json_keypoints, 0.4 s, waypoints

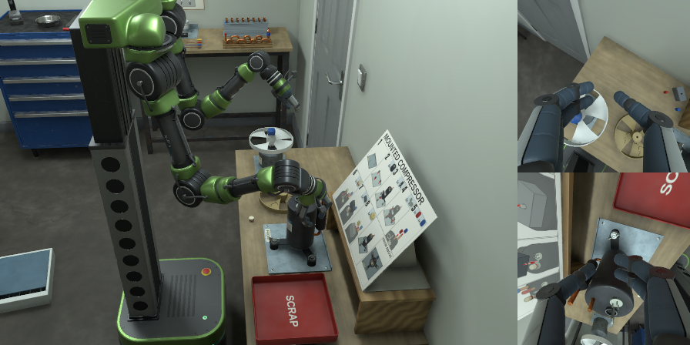R 544 -370 1029, 17 13 -98, -93 -32 -20, 26, tips 0 -20 145, 12 23 146, -12 22 146. L 542 191 1119, 47 25 -85, 46 -89 0, 29, tips 0 23 146, 12 -22 146, -12 -22 147. Base. Camera 284 -1480 2017, 6 81 -59, 100 -7 1
{"right": {"points": [523.4, -385.5, 1146.2, 564.9, -362.3, 1033.7, 522.3, -376.9, 1024.3], "thumb": [0.0, -20.4, 145.2], "index": [11.5, 23.1, 146.4], "middle": [-11.5, 22.2, 146.2]}, "left": {"points": [486.1, 161.6, 1220.8, 553.7, 169.5, 1119.1, 531.2, 212.6, 1119.1], "thumb": [0.0, 23.3, 145.6], "index": [11.5, -22.4, 146.4], "middle": [-11.5, -22.4, 146.6]}, "base": [0.0, 0.0, 0.000]}

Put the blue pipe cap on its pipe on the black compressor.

{"right": {"points": [573.2, -274.5, 1197.7, 609.8, -274.9, 1080.9, 567.9, -297.6, 1077.6], "thumb": [0.0, -22.6, 145.5], "index": [11.5, 21.6, 146.3], "middle": [-11.5, 21.9, 146.0]}, "left": {"points": [486.4, 161.7, 1220.8, 554.1, 169.2, 1119.0, 531.4, 212.7, 1118.9], "thumb": [0.0, 23.6, 145.7], "index": [11.5, -23.0, 146.5], "middle": [-11.5, -22.1, 146.7]}, "base": [-0.1, 0.0, 0.000]}
